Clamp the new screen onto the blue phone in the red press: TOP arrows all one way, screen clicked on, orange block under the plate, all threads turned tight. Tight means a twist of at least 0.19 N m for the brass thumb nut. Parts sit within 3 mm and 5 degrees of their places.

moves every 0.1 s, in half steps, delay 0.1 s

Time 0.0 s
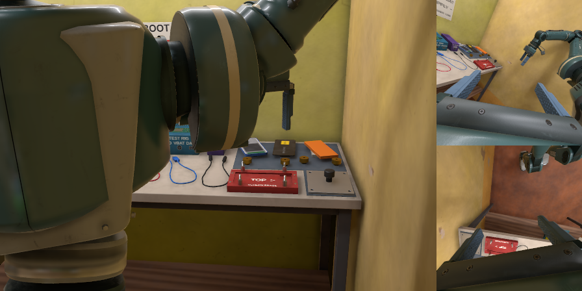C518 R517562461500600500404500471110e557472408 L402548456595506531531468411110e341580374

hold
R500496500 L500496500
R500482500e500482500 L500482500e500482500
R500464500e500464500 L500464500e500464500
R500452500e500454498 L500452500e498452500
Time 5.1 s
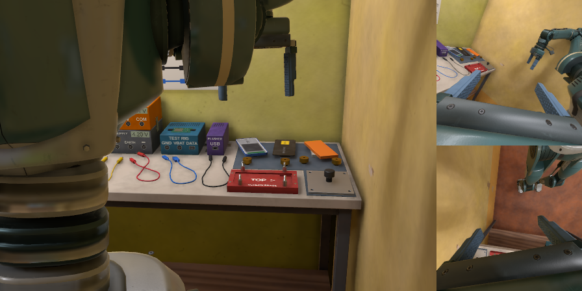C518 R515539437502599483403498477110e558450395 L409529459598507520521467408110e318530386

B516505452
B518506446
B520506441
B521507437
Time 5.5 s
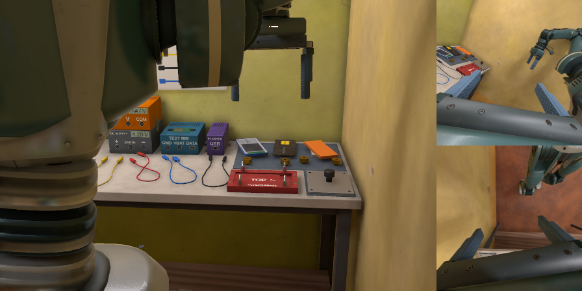C518 R521539434500599483401498489110e558450388 L418529469599507507509467406110e318530405

B523507432
B524507427
B526508423
B527508421
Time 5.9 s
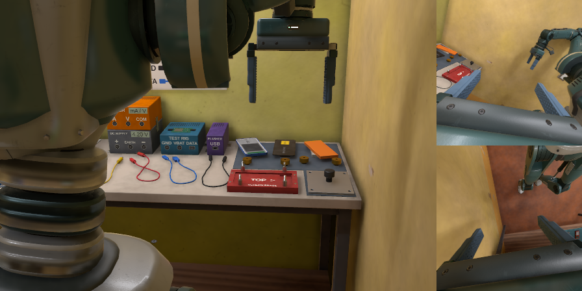C518 R528539427496599483400498509110e555450374 L434529481599507488491467406110e323530438

B528508419
B528508416
B529508414
B529509412
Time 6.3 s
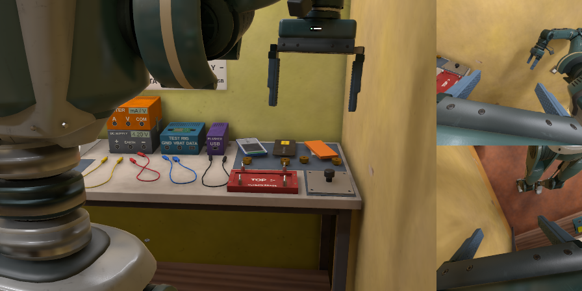C518 R535539417493599485405498532110e549450359 L456529492593507465469467411110e338530476

B529509413
B530509412
B530508413
B529508414
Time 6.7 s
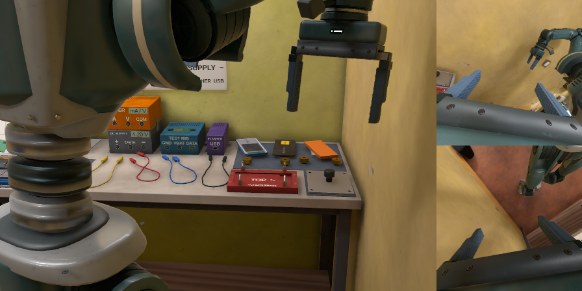C518 R539539404489599487417498555110e538450345 L482529497581507442447467422110e364530512

B528508415
B528508416
B527508420
B527508422
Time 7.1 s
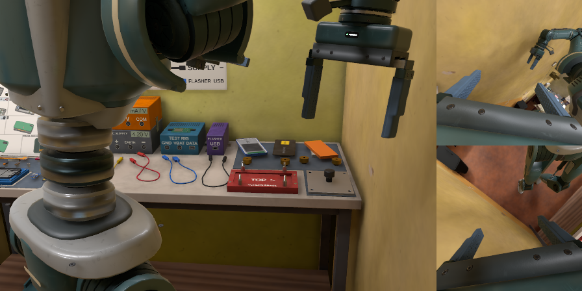C518 R540539392486599490433498574110e525450335 L508529495564507424430467437110e398530539

B525508426
B524507429
B522507434
B520506439
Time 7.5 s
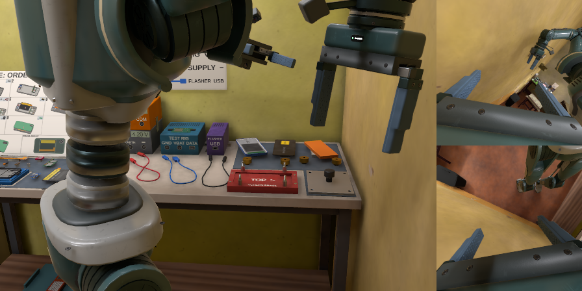C518 R539539380484599494451498587110e511450328 L530529489546507412417467454110e432530555

B518506444
B517506449
B515505456
B513504461
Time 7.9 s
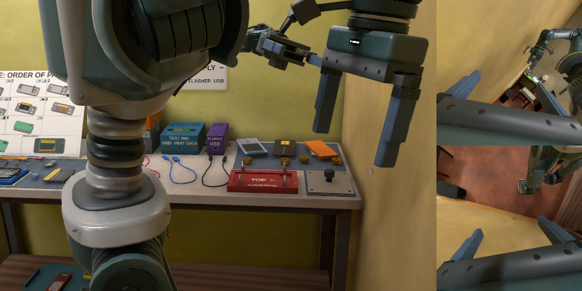C518 R536539372483599496466498594110e500450325 L545529481531507405411467469110e460530563

B511504467
B509503474
B506502481
B504501488
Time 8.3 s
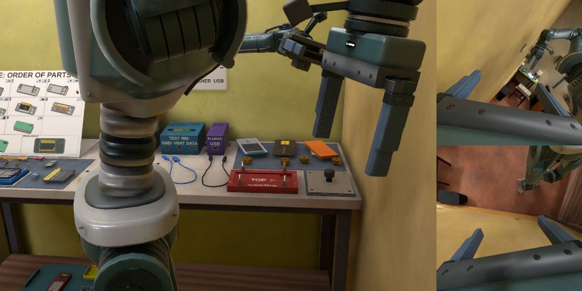C518 R534539368483599498476498597110e493450325 L554529475521507403408467478110e477530565

B502501494
hold
hold
hold
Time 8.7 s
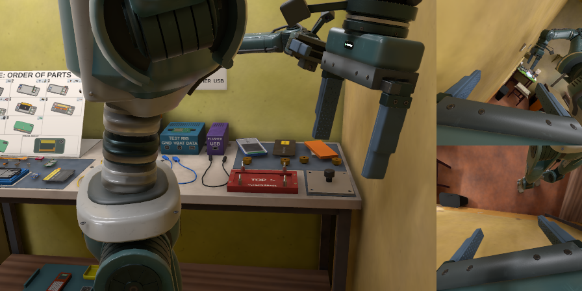C518 R533539367483599498478498598110e492450325 L556529473519507402408467480110e481530565

hold
hold
hold
L501500498498498500500
L501502494496498499500
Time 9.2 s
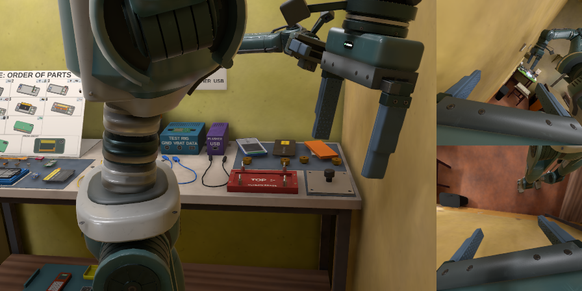C518 R533539367483599498478498598110e492450325 L556529473519507402408467480110e480530565

L502504489494496499500
L503504487492494500500e496524491
L505506485489492498500e492534485
L504508483487490499500e490538484
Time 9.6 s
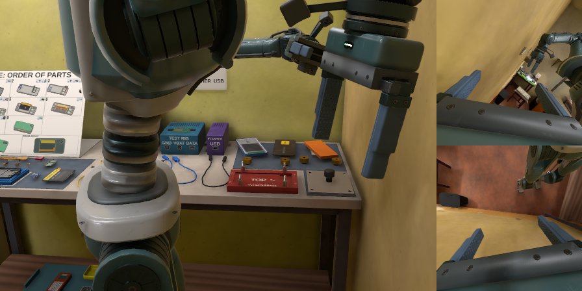C518 R533539367483599498478498598110e492450325 L556530471523501403409466478110e479534563

L506508484485488499500e486540483
L507508486484484502500e481544480
L508508490482480502500e475548475
L509512494480478503500e468552471
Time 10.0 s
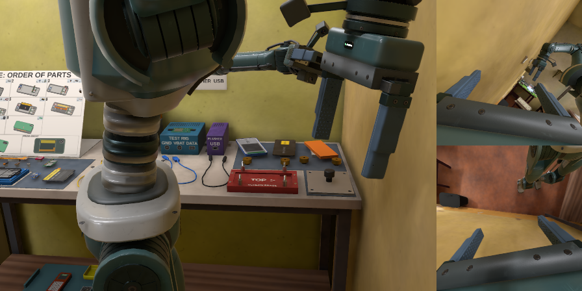C518 R533539367483599498478498598110e492450325 L558531468533491406411463473110e477541560

L511514502480474503500e461554466
L513518509481470505500e454552464
L512522518481466507500e447550461
L511526528482464511500e438548457
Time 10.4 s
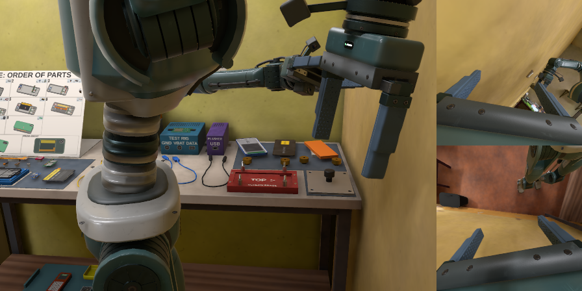C518 R533539367483599498478498598110e492450325 L560535469551480416419456461110e469552554

L509534539482460512500e431544453
L506540550485456514500e424536450
L500550562488454517500
L494558569490454519500
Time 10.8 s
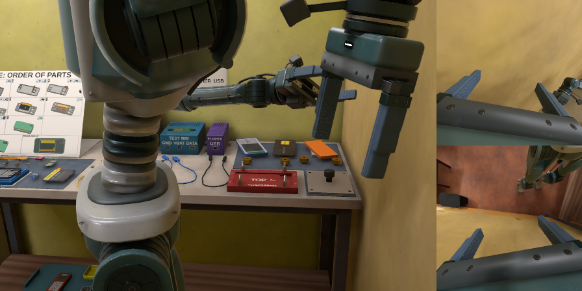C518 R533539367483599498478498598110e492450325 L562542479575478438439443445110e455561544

L485564576493452522500
L475570582495452524500
L464574589498452527500
L454576589503452528500
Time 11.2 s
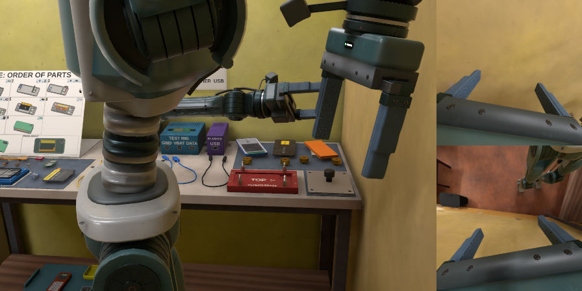C518 R533539367483599498478498598110e492450325 L558556495594490469471433432110e436563533

L443574588505454530500
L434572586505458530500
L429566581507462529500e431468451
L424560576509464529500e436468449
